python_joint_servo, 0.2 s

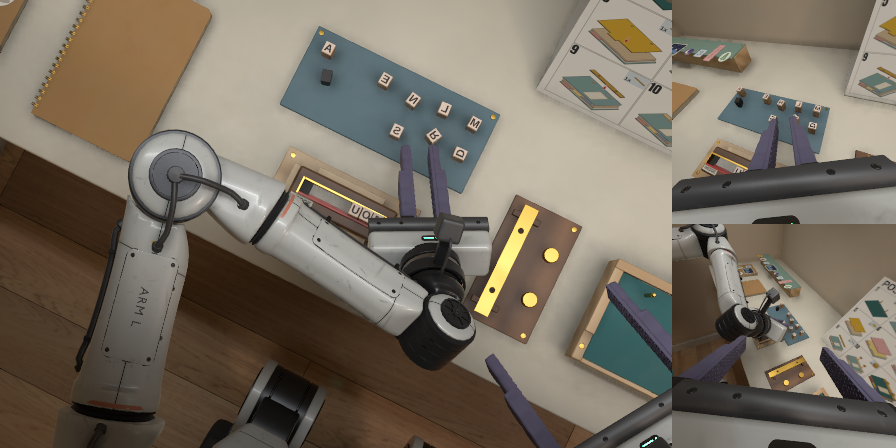R joints 62 49 -25 136 -90 82 20, 391 -78 252, 42 69 -59, 85 -53 -1, 128. L joints 92 19 -101 115 -134 108 121, 512 120 65, 68 36 -64, 47 -88 0, 20. Torso joints 236. Base. Camera 306 126 1303, 8 4 -100, 46 -89 0
right.servo_j([1.081, 0.855, -0.430, 2.380, -1.578, 1.437, 0.342])
right.gripper.move(0.128)
left.servo_j([1.606, 0.324, -1.769, 2.003, -2.347, 1.887, 2.119])
left.gripper.move(0.020)
torso.move(0.236)
base.move(0.000, 0.000, 0.000)

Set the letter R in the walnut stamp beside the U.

right.servo_j([1.090, 0.852, -0.429, 2.376, -1.572, 1.441, 0.345])
left.servo_j([1.675, 0.210, -1.828, 1.846, -2.204, 1.894, 2.241])
torso.move(0.234)
